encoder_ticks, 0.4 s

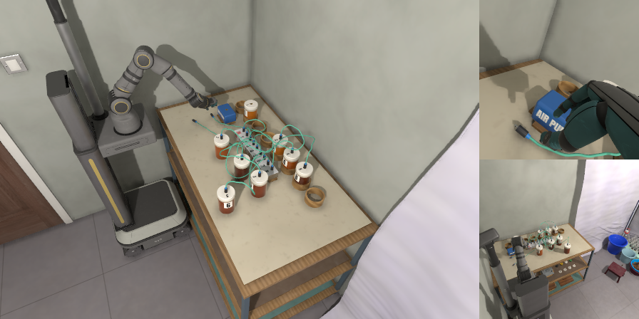R joints 3 32 -17 114 -84 -43 82, 524 -9 121, 6 41 -91, 98 15 13, 15, tips 13 20 105, 13 58 106, 5 36 63. Torso joints 567. Base. Camera 58 -1353 1187, 30 61 -73, 90 -43 0
2080,2408,1856,3345,1092,1557,2981,15,13,20,105,13,58,106,5,36,63,567,0,0,2048

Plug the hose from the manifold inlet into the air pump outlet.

2137,2513,1927,3341,1262,1430,2947,15,13,20,105,13,58,106,5,36,63,567,0,0,2048
